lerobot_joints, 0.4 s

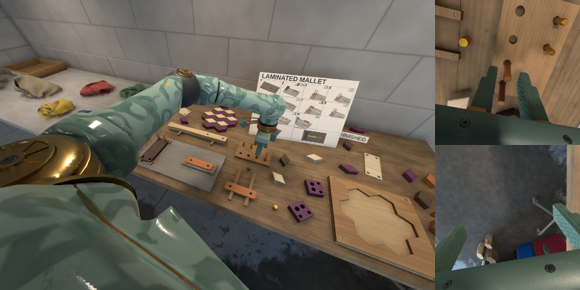R joints 109 84 -112 118 -123 98 -107, 368 -415 145, 0 0 -100, 93 36 0, 110. L joints 92 30 -106 72 117 -86 -4, 563 216 69, -1 1 -100, 94 33 0, 27. Torso joints 357. Base. Camera 120 54 554, 52 46 -72, 67 -75 0
{"right_j1.pos": 108.8, "right_j2.pos": 84.5, "right_j3.pos": -112.0, "right_j4.pos": 118.2, "right_j5.pos": -122.9, "right_j6.pos": 97.6, "right_j7.pos": -106.8, "right_grip.pos": 100, "left_j1.pos": 91.8, "left_j2.pos": 30.3, "left_j3.pos": -106.0, "left_j4.pos": 72.0, "left_j5.pos": 116.8, "left_j6.pos": -85.8, "left_j7.pos": -3.6, "left_grip.pos": 24, "t1.pos": 356.9, "forward.pos": 0.0, "left.pos": 0.0, "turn_left.pos": 0.0}

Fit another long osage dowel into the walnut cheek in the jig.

{"right_j1.pos": 108.8, "right_j2.pos": 84.5, "right_j3.pos": -112.0, "right_j4.pos": 118.2, "right_j5.pos": -122.9, "right_j6.pos": 97.6, "right_j7.pos": -106.9, "right_grip.pos": 100, "left_j1.pos": 90.2, "left_j2.pos": 29.8, "left_j3.pos": -105.9, "left_j4.pos": 70.9, "left_j5.pos": 115.4, "left_j6.pos": -84.5, "left_j7.pos": -4.3, "left_grip.pos": 24, "t1.pos": 357.0, "forward.pos": -0.1, "left.pos": 0.0, "turn_left.pos": 0.0}
